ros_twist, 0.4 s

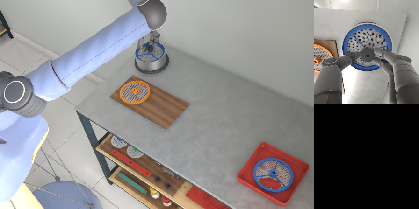R 808 -403 112, 1 0 -100, 94 -33 1, 35, tips 0 -29 176, 15 29 178, -15 29 178. Base. Camera -594 -1149 1458, 58 31 -75, 35 -93 -12

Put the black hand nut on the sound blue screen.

twist: {linear: {x: 0.004, y: -0.002, z: 0.001}, angular: {x: -0.02, y: 0.00, z: 1.53}}
gripper: {position: 0.049}
thumb: {thumb_x: 0.000, thumb_y: -0.017, thumb_z: 0.000}
index: {index_x: 0.000, index_y: 0.011, index_z: 0.000}
middle: {middle_x: 0.000, middle_y: 0.009, middle_z: 0.000}
cmd_vel: {linear: {x: 0.000, y: 0.000}, angular: {z: 0.000}}
